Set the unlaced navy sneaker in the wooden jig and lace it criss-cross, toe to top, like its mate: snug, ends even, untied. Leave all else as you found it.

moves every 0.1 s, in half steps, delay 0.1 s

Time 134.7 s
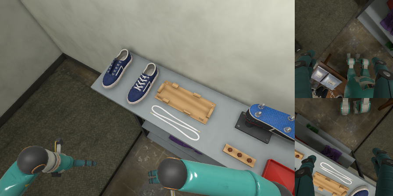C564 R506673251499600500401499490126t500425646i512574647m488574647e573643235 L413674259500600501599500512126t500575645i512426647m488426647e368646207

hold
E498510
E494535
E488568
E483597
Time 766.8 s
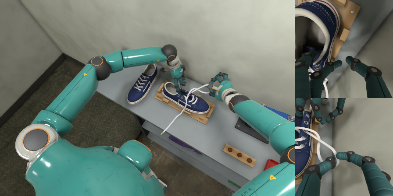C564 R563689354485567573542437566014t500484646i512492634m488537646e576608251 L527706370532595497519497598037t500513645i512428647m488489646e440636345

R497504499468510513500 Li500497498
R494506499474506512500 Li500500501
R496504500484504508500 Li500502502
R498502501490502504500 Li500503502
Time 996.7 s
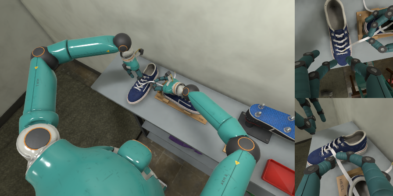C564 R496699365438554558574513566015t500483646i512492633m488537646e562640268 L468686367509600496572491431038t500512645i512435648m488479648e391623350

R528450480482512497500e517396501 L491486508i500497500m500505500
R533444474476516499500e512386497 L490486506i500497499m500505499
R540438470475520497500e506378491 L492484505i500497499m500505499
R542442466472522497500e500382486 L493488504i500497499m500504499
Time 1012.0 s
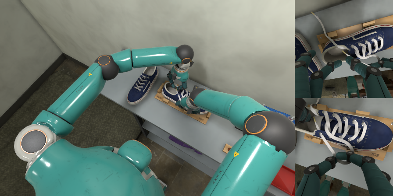C564 R529705329489597523595517474015t500483646i512492633m488537646e555595269 L519696356493600497566502424037t500512645i512427647m488489647e451629341

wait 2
L502504499502498499500
L503510498502496496500
L503514498504492495500
L502516496506490494500
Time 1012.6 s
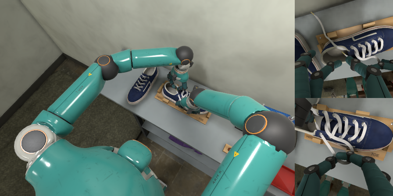C564 R529705329489597523595517474015t500483646i512492633m488537646e555595269 L519698355495600498568502427037t500512645i512427647m488489647e450630341

L504514495506492494500
L504512495505494497500
L502506499503496498500
hold
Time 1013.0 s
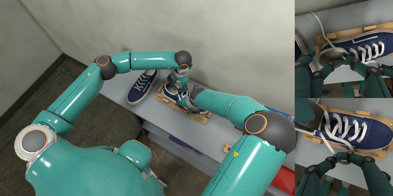C564 R529705329489597523595517474015t500483646i512492633m488537646e555595269 L520700355498600502572503430037t500512645i512427647m488489647e448631342

hold
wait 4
L500502500
L500506500
L500510500
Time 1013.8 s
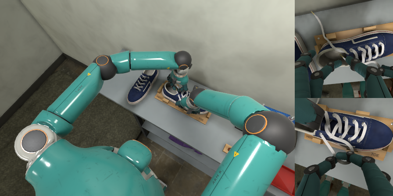C564 R529705329489597523595517474015t500483646i512492633m488537646e555595269 L520700355498600502572502430037t500512645i512427647m488489647e448631342

L500512500
L499514498
L499514498
L502510499
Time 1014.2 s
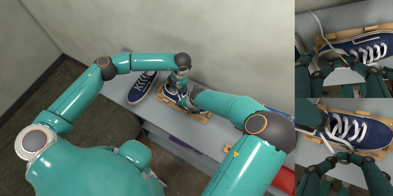C564 R529705329489597523595517474015t500483646i512492633m488537646e555595269 L520703355498600502572502430037t500512645i512427647m488489647e448633342

L502506499
L500504500
hold
hold
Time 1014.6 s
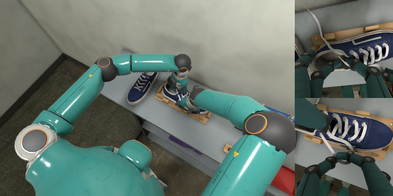C564 R529705329489597523595517474015t500483646i512492633m488537646e555595269 L520704354498600502572503430037t500512645i512427647m488489647e448633342

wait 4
Lt500495499m500505498
hold
Lm500505499
Lt500498500
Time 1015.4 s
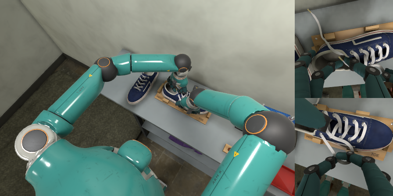C564 R529705329489597523595517474015t500483646i512492633m488537646e555595269 L520704355498600502572502430031t500508644i512427647m488493645e448633342

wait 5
Rt500496500
hold
Rt500496500
Rt500495500
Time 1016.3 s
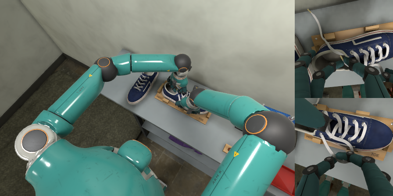C564 R529705329489597523595517474018t500480646i512492633m488537646e555595269 L520704355498600502572502430030t500508645i512427647m488493646e448633342

Rt500495500
Rt500495500
Rt500495500
Rt500494500
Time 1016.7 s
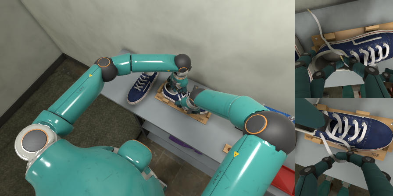C564 R529705329489597523595517474024t500474646i512492633m488537646e555595269 L520704355498600502572502430030t500508645i512427647m488493646e448633342

Rt500494500
hold
hold
hold
R497494499
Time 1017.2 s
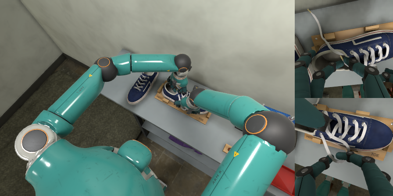C564 R529705329489597523595517474029t500468646i512492633m488537646e555595269 L520704355498600502572502430030t500508645i512427647m488493646e448633342

R494488499
R493476497
R497466495
R511456495500500504500
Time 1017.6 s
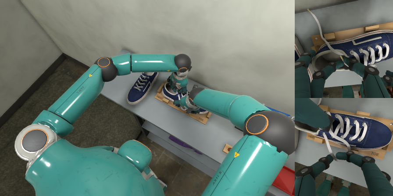C564 R528701329489597523595517474030t500468646i512492633m488537646e555591267 L520704355498600502572502430030t500508645i512427647m488493646e448633342

R529452501502498511500
R548464508503496519500 L498498501
R562478515504494526500 L497496502
R569488520505494530500 L492492505
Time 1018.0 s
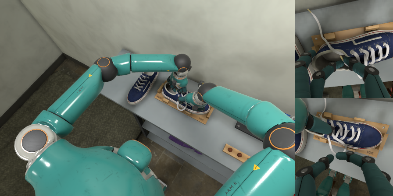C564 R535693330479595524593527476030t500468646i512492633m488537646e569597256 L519704355498600502572502430030t500508645i512427647m488493646e448633342

R566492522505494530500 L488484508
R551496517505494523500 L485478510
R532496513504496517500 L485472510
R516498506 L480468513501498502500
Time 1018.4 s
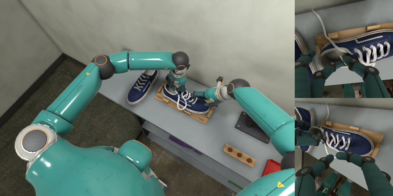C564 R547691333461588526587545481030t500468646i512492633m488537646e577610251 L517700356498600502572503430030t500508645i512427647m488493646e445630344

L476466515501492502500
L474466519502482503500
L472466520503474505500
R500500500 L472468520506468506500
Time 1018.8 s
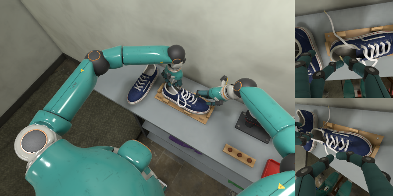C564 R549691334459587526586547481030t500468646i512492633m488537646e577611250 L512693360496600503578505437030t500508645i512427647m488493646e440626346

L472468520507466507500
L471468521507466507500
L471468521509466506500
L471466521509466506500
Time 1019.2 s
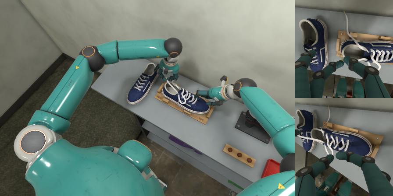C564 R549691334459587526586547481030t500468646i512492633m488537646e577611250 L505686364491599507591511459030t500508645i512427647m488493646e437621347

L472468520509466506500
L473470522509470506500
L477474519508476505500
L480478517504486502500
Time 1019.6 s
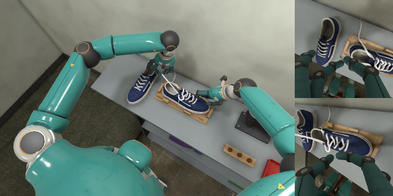C564 R549691334459587526586547481030t500468646i512492633m488537646e577611250 L499679369485598510597517482030t500508645i512427647m488493646e435617348

L482480516
L485482514500498500500
L487484513
L489488509
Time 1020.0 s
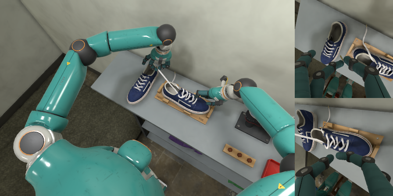C564 R549691334459587526586547481030t500468646i512492633m488537646e577611250 L496675372484598510598517487030t500508645i512427647m488493646e433615348

L493492507
hold
hold
hold
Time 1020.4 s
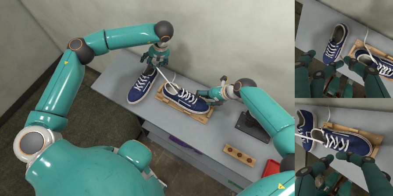C564 R549691334459587526586547481030t500468646i512492633m488537646e577611250 L494673373484598510598518487030t500508645i512427647m488493646e432614349

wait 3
L498498501
L497496502
L494494506
L493494507
L493492507
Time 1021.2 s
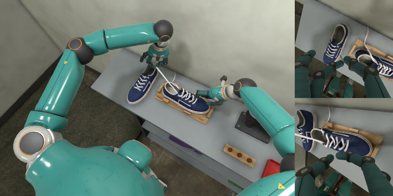C564 R549691334459587526586547481030t500468646i512492633m488537646e577611250 L493673374484598510598518487030t500508645i512427647m488493646e431614349

L493492507
L494492506
L496496505
hold
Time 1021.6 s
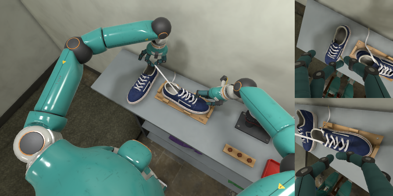C564 R549691334459587526586547481030t500468646i512492633m488537646e577611250 L492671375484598510598517487030t500508645i512427647m488493646e430613349

L498500501
hold
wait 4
L500498500
L498496501
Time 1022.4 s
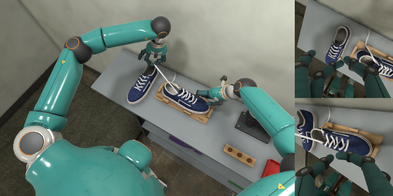C564 R549691334459587526586547481030t500468646i512492633m488537646e577611250 L492671376484598510598518487030t500508645i512427647m488493646e430613349

L498496504
L498498504
L498498501
hold
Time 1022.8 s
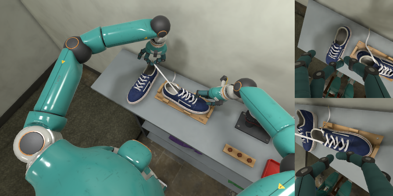C564 R549691334459587526586547481030t500468646i512492633m488537646e577611250 L491670376484598510598518487030t500508645i512427647m488494646e430613349

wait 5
L496504498502496499500
L493506493501490497500
L488512484500482496500
L485516476498476494500
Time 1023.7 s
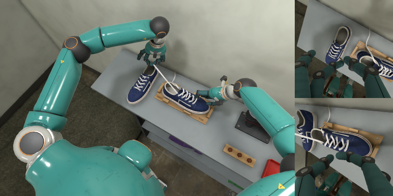C564 R549691334459587526586547481030t500468646i512492633m488537646e577611250 L490671375485598510598516492030t500508645i512427647m488494646e427613350

L481520474499470491500
L479522471499466491500
L478524469499464491500
L480522468499464491500
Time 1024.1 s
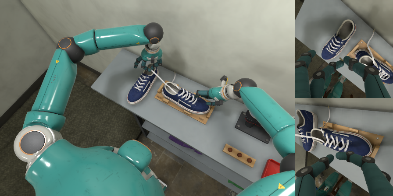C564 R549691334459587526586547481030t500468646i512492633m488537646e577611250 L486676369489599507598510515030t500508645i512427647m488494646e419615351

L478522469499464491500
L480524468499466491500
L482530464497466492500
L488534458498468494500
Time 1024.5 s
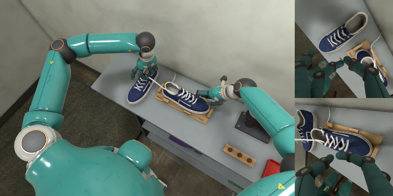C564 R549691334459587526586547481030t500468646i512492633m488537646e577611250 L483680363494600505593504537030t500508645i512427647m488494646e412617352

L492544450498470494500
L500550443498472494500
L505556440497474495500
L508558438497476495500
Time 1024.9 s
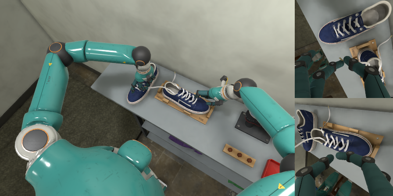C564 R549691334459587526586547481030t500468646i512492633m488537646e577611250 L481691351498600502580500559030t500508645i512427647m488494646e409623352

L508558438497476495500e509528499
L507558444497478495500
L509558454498484497500
L509558466499488498500
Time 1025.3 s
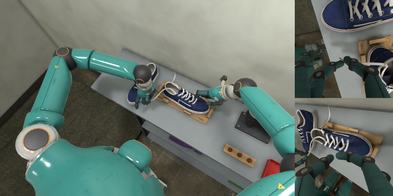C564 R549691334459587526586547481030t500468646i512492633m488537646e577611250 L483703338502600500569499572030t500508645i512427647m488494646e411631352

L510556479499494498500
L510554489
L509552492
L508544495
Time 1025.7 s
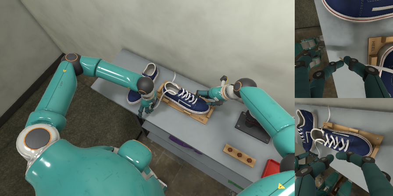C564 R549691334459587526586547481030t500468646i512492633m488537646e577611250 L485715334502600500567499575030t500508645i512427647m488494646e415638351

L508532497
L503520498
L502510499
hold
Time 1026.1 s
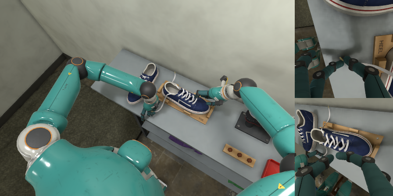C564 R549691334459587526586547481030t500468646i512492633m488537646e577611250 L486722333502600500567499574030t500508645i512427647m488494646e416641350

L500500500
hold
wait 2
Lt500505500m500496500
hold
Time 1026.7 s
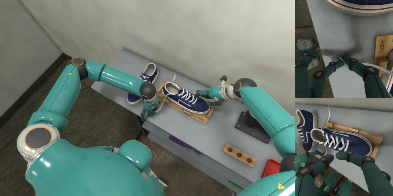C564 R549691334459587526586547481030t500468646i512492633m488537646e577611250 L487722333502600500567498574031t500508645i512427647m488493646e416641350

hold
Lt500506500m500496500
Lt500506500m500496500
Lt500507500m500495500
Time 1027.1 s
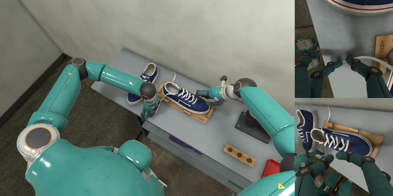C564 R549691334459587526586547481030t500468646i512492633m488537646e577611250 L487722333502600500567499574039t500514645i512427647m488489646e416641350

Lt500505501m500495501
Lm500494501
Lm500495501
hold
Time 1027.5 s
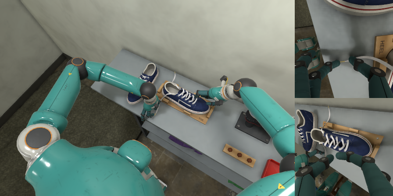C564 R549691334459587526586547481030t500468646i512492633m488537646e577611250 L487722333502600500567498574048t500520646i512427647m488483646e416641350

hold
R501494494t500495500i500545514m500499500 L496490500t500521500i500532500m500478500
R502484489t500486500i500551513m500507500 L494478502t500529500i500524500m500470500
R504472481t500479500i500549511m500516500e508474479 L488460503t500535500i500510499m500465500
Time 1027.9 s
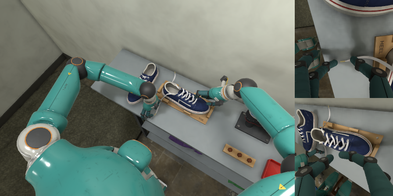C564 R549689333459587526586547481048t500464646i512520645m488538647e578610249 L486719333503600500567498575060t500535646i512449648m488467647e415640350

R505464471t500475499i500541501m500523500e509466470 L481446500t500533499i500486498m500468499
R505456456t500472500i500533500m500527500e515462453 L478426500t500526500i500477500m500475500
R506452442t500478500i500525500m500523500e518460439 L477412501m500483500
R506456427t500485499i500516499e519462429 L475406497t500508500i500490500m500489499
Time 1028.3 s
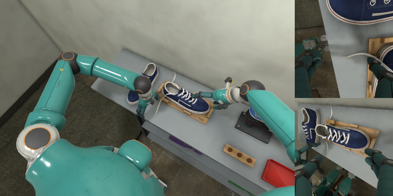C564 R550680324459587527586547481117t500432646i512565648m488567647e581602240 L481704333503600500567498575122t500570646i512429647m488432647e409631352

R503460420t500494499i500508499e518466420 L475402494t500506499
R503460415m500501500e516472414 L476398496t500503499
R503464412e511474413 L475400497
R503470420i500501500 L476408496
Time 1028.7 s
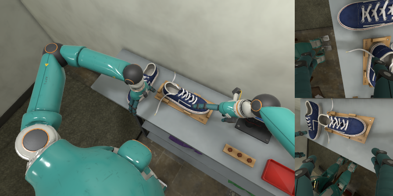C564 R551672305459587527586547481126t500426645i512572647m488573647e584595221 L476683332503600500567498575126t500574646i512427647m488427647e403618352

R501470435 L481416496
R500480452 L486440497
R501488468 L490462499
R500494486 L496482500
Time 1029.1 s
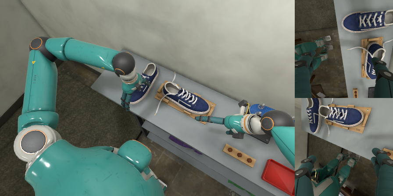C564 R551668295459587527586547481126t500426645i512573647m488573647e585593211 L473670332503600500567498575126t500574645i512427647m488427647e399612351

hold
hold
R501500502 L500500500
hold
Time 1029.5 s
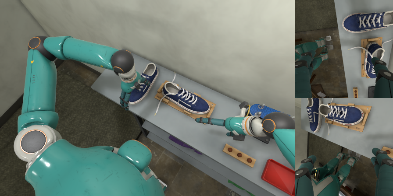C564 R551667294459587526586547481126t500426645i512573647m488573647e585593209 L473668332503600500567498575126t500574645i512427647m488427647e399611350

hold
hold
hold
hold
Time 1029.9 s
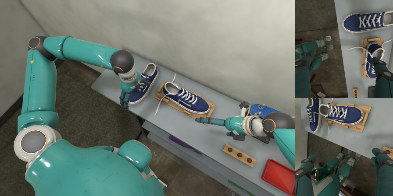C564 R551667294459587526586547481126t500426645i512573647m488573647e585593209 L472668332503600500567498575126t500574645i512427647m488427647e399611350

hold
hold
hold
hold
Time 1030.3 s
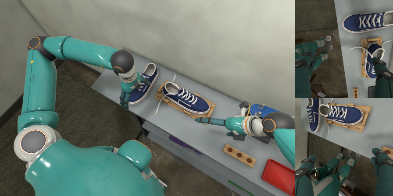C564 R551667294459587526586547481126t500426645i512573647m488573647e585593209 L472668332503600500567498575126t500574645i512427647m488427647e399611350

done
